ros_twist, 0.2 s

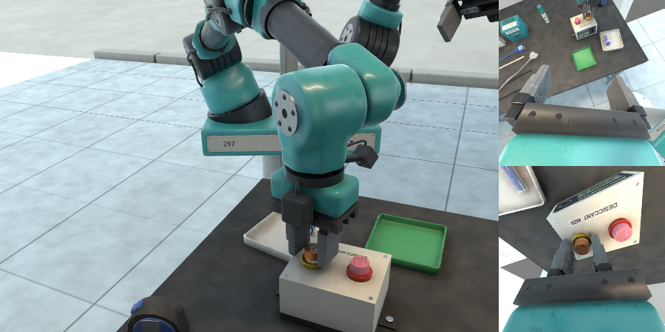R 792 26 96, 0 1 -100, 57 82 1, 31. L 485 302 314, 67 -50 -55, -71 -66 -26, 94. Camera 1275 -5 450, -89 -8 -44, -7 100 -5

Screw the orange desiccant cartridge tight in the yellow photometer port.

right_twist: {linear: {x: 0.001, y: 0.000, z: -0.003}, angular: {x: 0.00, y: 0.02, z: 2.01}}
right_gripper: {position: 0.031}
left_twist: {linear: {x: 0.000, y: 0.000, z: 0.000}, angular: {x: 0.00, y: 0.00, z: 0.00}}
left_gripper: {position: 0.094}
